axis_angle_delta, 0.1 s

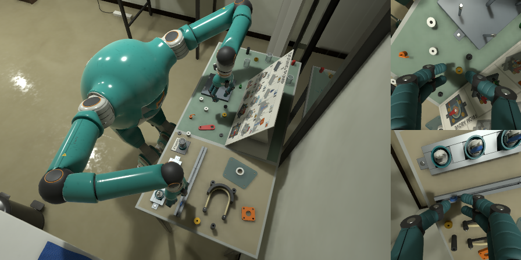R 494 -267 82, 0 1 -100, -7 100 1, 16, tips 0 -17 146, 12 16 146, -12 16 146. L 375 204 112, 0 0 -100, 55 84 0, 30, tips 0 24 145, 12 -23 147, -12 -23 147. Base. Camera 690 -415 965, -30 41 -86, 81 59 0

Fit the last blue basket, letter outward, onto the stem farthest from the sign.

right position: 0.7 -0.3 -1.0; rotation: -0.02 -0.02 1.00 17.5; gripper: 1.6; thumb: 0.0 -0.1 0.0; index: 0.0 0.0 0.0; middle: 0.0 0.0 0.0
left position: 0.0 0.0 0.0; gripper: 3.0; thumb: 0.0 0.0 0.0; index: 0.0 0.0 0.0; middle: 0.0 0.0 0.0
base: 0.0 0.0 0.0
